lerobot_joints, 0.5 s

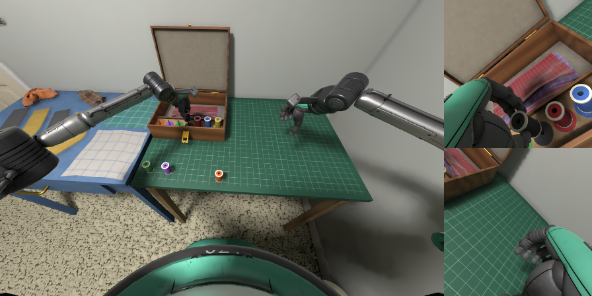R joints 56 67 -56 117 53 -65 42, 504 -239 174, 1 0 -100, 99 14 1, 60, tips 15 9 124, 21 84 125, 4 85 126, -13 85 122, -28 87 110. L joints 68 39 -71 83 45 -59 43, 632 161 123, 4 -2 -100, -99 9 -4, 21, tips 15 -29 124, 24 -66 125, 6 -65 125, -10 -43 56, -22 -42 51. Torso joints 298. Base. Head 0 48. Camera 109 0 546, 61 0 -79, 0 -100 0
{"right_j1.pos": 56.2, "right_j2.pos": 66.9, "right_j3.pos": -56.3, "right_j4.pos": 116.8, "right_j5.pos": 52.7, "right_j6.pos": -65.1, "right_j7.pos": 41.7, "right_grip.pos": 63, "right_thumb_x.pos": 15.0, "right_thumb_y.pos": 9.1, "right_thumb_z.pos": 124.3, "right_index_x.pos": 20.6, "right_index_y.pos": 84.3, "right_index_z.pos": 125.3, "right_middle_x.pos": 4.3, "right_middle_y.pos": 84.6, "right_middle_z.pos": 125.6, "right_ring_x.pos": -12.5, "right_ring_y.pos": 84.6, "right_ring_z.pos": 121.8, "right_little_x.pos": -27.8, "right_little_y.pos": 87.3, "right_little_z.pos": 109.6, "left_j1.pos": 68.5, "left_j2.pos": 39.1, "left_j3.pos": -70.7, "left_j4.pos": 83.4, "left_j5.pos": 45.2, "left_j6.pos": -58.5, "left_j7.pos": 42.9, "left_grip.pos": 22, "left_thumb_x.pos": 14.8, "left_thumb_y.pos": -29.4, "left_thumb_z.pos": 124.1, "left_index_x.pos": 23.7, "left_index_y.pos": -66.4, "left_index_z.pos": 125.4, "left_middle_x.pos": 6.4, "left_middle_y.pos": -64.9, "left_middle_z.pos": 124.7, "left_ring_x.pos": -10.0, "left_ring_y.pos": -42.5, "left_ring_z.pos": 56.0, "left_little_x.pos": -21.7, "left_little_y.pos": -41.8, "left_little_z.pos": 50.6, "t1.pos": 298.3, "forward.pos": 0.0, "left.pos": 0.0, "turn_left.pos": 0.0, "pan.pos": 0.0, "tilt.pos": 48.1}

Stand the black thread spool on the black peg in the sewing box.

{"right_j1.pos": 56.2, "right_j2.pos": 66.9, "right_j3.pos": -56.3, "right_j4.pos": 116.8, "right_j5.pos": 52.7, "right_j6.pos": -65.1, "right_j7.pos": 41.7, "right_grip.pos": 63, "right_thumb_x.pos": 15.0, "right_thumb_y.pos": 9.1, "right_thumb_z.pos": 124.3, "right_index_x.pos": 20.6, "right_index_y.pos": 84.5, "right_index_z.pos": 125.3, "right_middle_x.pos": 4.3, "right_middle_y.pos": 84.8, "right_middle_z.pos": 125.7, "right_ring_x.pos": -12.5, "right_ring_y.pos": 84.8, "right_ring_z.pos": 121.8, "right_little_x.pos": -27.8, "right_little_y.pos": 87.3, "right_little_z.pos": 109.7, "left_j1.pos": 67.7, "left_j2.pos": 38.7, "left_j3.pos": -70.9, "left_j4.pos": 82.7, "left_j5.pos": 44.6, "left_j6.pos": -57.6, "left_j7.pos": 43.1, "left_grip.pos": 7, "left_thumb_x.pos": 16.8, "left_thumb_y.pos": -48.5, "left_thumb_z.pos": 118.1, "left_index_x.pos": 21.8, "left_index_y.pos": -54.5, "left_index_z.pos": 121.4, "left_middle_x.pos": 5.9, "left_middle_y.pos": -56.3, "left_middle_z.pos": 121.1, "left_ring_x.pos": -10.0, "left_ring_y.pos": -43.3, "left_ring_z.pos": 56.0, "left_little_x.pos": -21.3, "left_little_y.pos": -41.8, "left_little_z.pos": 50.6, "t1.pos": 298.3, "forward.pos": 0.0, "left.pos": 0.0, "turn_left.pos": 0.0, "pan.pos": 0.0, "tilt.pos": 48.1}
